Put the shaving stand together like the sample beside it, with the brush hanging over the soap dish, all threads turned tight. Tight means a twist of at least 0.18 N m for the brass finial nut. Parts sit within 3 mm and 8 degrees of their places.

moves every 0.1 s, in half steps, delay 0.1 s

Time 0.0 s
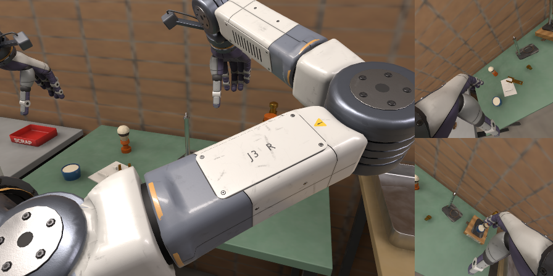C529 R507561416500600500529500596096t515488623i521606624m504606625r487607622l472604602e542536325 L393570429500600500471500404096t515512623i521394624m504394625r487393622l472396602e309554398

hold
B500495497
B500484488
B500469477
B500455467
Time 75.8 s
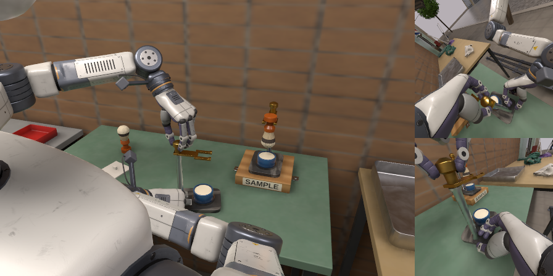C529 R474639417503569572600499497014t515532625i524561625m506561625r490540566l479539559e515606340 L478598424500600500418500557022t514474624i524436626m506437625r490457556l478458551e385554408

L499504507500412500500t501504500i500493500m500494500r500502502l500501501
L501502506501410497500t501502500m500495500r500502506l501502505
L502504505501414497500i500498500r500500505l500501503
Rm497508505 L502502505500420500500m500499500r500500503l501501505e480466489
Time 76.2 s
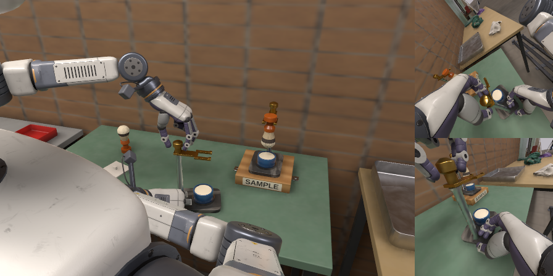C529 R474639417503569572600499497014t515532625i524561625m507562625r490540566l479539559e515605339 L477598424500600500400500497032t515477624i524429626m506430625r490459560l478460554e374549405

L502504505498420501500r500500502l500501504
L502504505500420500500r500500502
L502504505500418500500r500500502
L503504507499414498500r500500502l501500501
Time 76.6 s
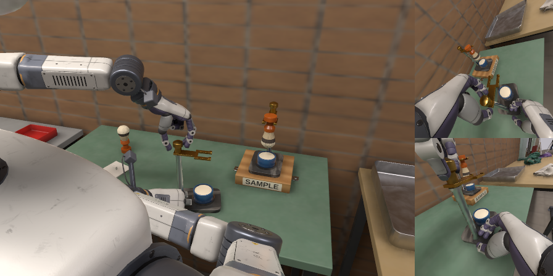C529 R474639417503569572600499497014t515532625i524561625m506562625r490540566l479539559e515605339 L477598424499600500419500441032t515477624i523430626m506430625r490459563l478461558e376543405

L503504507500406500500r500500502
L502504505500400500500
L503504507500398500500r500501501
L501504508498396501500r500501501e599486511
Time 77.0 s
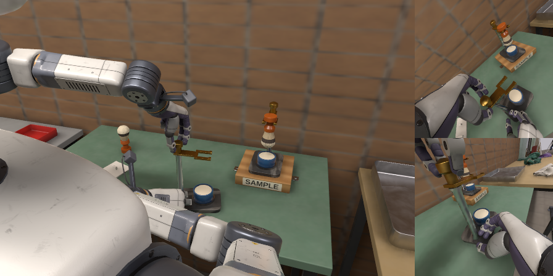C529 R474639417503569572600499497014t515532625i524561625m506562625r490540566l479539559e515605339 L478598424501600500478501402032t515477624i523430626m506430625r490459565l479461559e391541408

L501504506498398501500e598488505
L502504504499398503500e599474496
L502506504497398503500e598446484
L502504505496398502500e595430472
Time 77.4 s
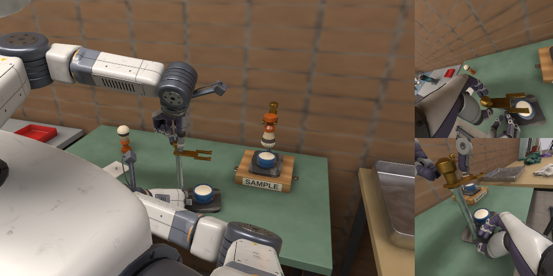C529 R474639417503569572600499497014t515532625i524561625m506562625r490540566l479539559e515605340 L478598424500600501552500414032t515477624i523430626m506430625r490460566l479461559e412534407

L502502505498398501500e588438466
L502502505500398500500e576462469
L501504508500398500500e559494481
L501504508498416501500e537516495
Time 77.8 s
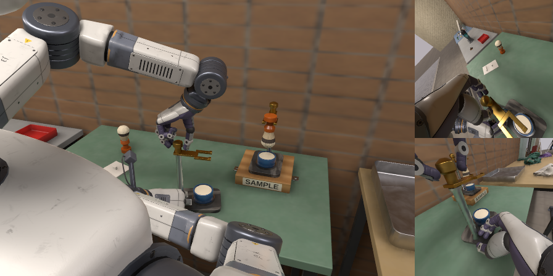C529 R474639417503569572600499497014t515532625i524561625m506561625r490540566l479539559e515605340 L478598424500600501597500476032t515477624i523430626m506430625r490460566l479461559e428526401

L501504506498454501500e515514500
hold
hold
hold
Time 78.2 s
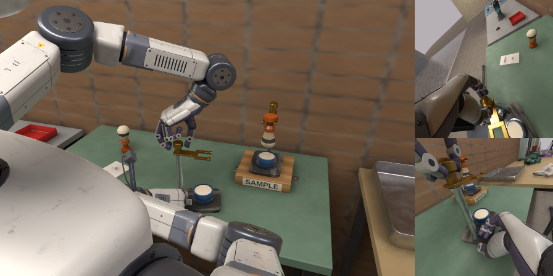C529 R474639417503569572600499497014t515532625i524561625m506562625r490540566l479539559e515605340 L478598424500600501600500506032t515477624i523430626m506430625r490460566l479461559e430528401

Lt500495500i500506499m500504500
L501504506498502501500
L501504506498504501500t500495500i500506500m500504500
Lt500501500i500504500m500505500
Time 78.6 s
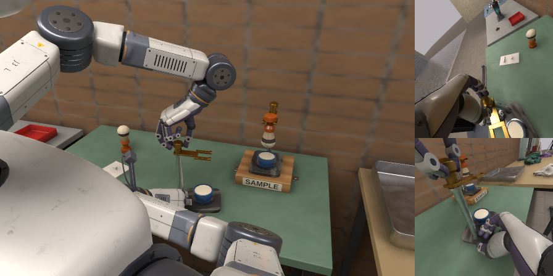C529 R474639417503569572600499497014t515532625i524561625m506561625r490540566l479539559e515605340 L478598424499600500600501504024t515474625i523435625m506433625r490460566l479461559e430528401

L501504506500502500500i500504500
L501504506500508500500i500499500m500505500
L501506506499542498500t500498500i500501500m500501500
L502506505499576498500t500491499i500504499m500502499r500500499l500500499
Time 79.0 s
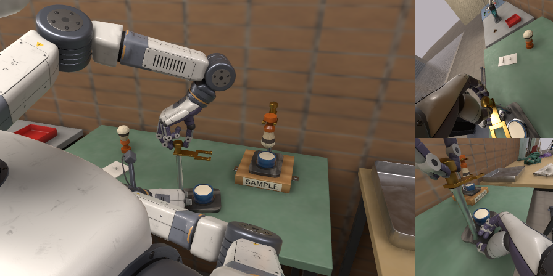C529 R474639417503569572600499497014t515532625i524561625m506562625r490540566l479539559e515605340 L477598424500600500599500490023t515475624i524436626m506437625r490460566l479461559e428526401

L502504505500594500500t501486497i499507498m500505498r500500497l500500497e462468497
L501504506498600501500t501483495i499509497m500508496
L501504506498600501500t500486496m500507497r500500497e439472500
Rm498509505 L501502506500598500500t500485495r500500497l501499498
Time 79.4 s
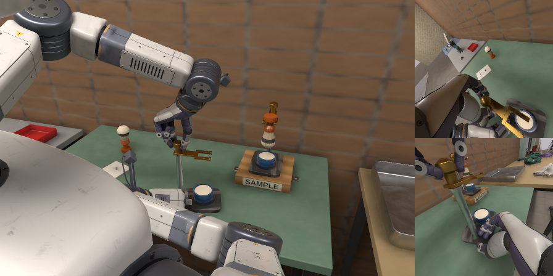C529 R474639417503569572600499497014t515532625i524561625m506561625r490540566l479539559e515605340 L477598424500600500567500425019t516472624i524437625m506438625r490460563l479461556e418520401

L501502506500600500500t500487497i498508498m500506498l501499498
L502504505500600500500t500485496r500500497l501499498e412498504
L501502506500600500500i498509497m499507497l500500498
L501504506498600501500t500487496i499508497m499506497r500499497l500500498e402516499
